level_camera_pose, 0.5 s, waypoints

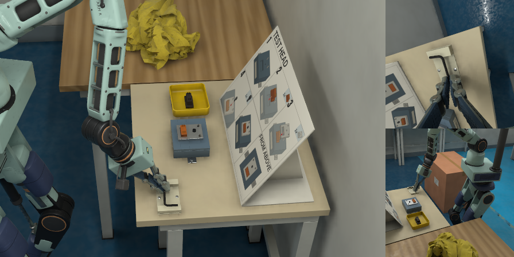R -46 1255 1106, 49 86 18, -86 50 -5, 4. Base. Camera 2082, 2 69 73, 100 -3 0
R488814527549586518414550495004 B500500500

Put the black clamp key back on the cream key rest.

R488814527549585518414550495019
